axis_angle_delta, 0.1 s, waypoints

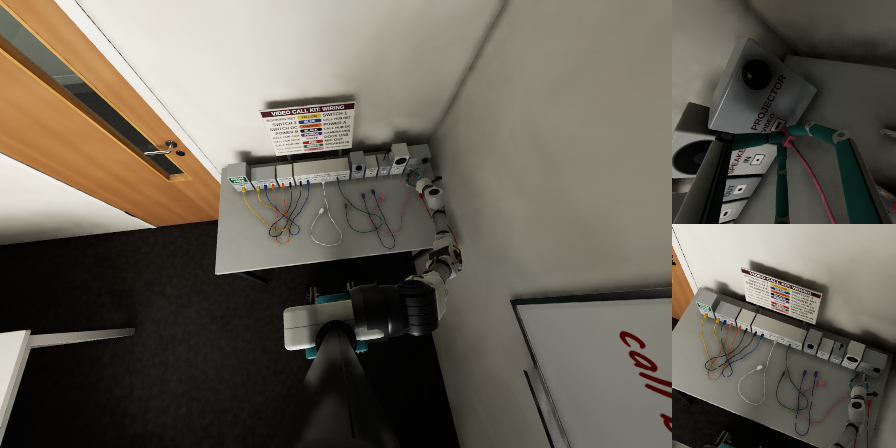R 729 -547 48, 84 2 -54, -54 0 -84, 9, tips 0 -4 195, 14 4 198, -13 4 198. Base. Camera 32 -19 1202, 36 -4 -93, -13 -99 -1

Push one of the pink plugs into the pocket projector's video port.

position: 0.5 0.0 0.0; rotation: -0.48 -0.58 -0.66 1.6; gripper: 1.1; thumb: 0.0 0.4 -0.1; index: -3.2 -0.7 -1.3; middle: 3.1 -0.6 -1.3
base: 0.0 0.0 0.0
